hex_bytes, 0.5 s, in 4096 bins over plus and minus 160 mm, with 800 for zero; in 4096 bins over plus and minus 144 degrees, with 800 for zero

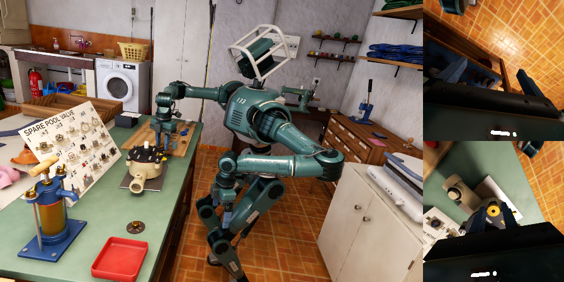R -164 484 1049, 0 100 0, 89 0 -46, 34. L 103 584 745, 0 100 0, 27 0 -96, 110. Base. Camera 1437, 5 38 92, 99 -12 0

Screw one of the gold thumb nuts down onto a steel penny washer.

8018008018017FF9D2DED800800800800800800000800800800
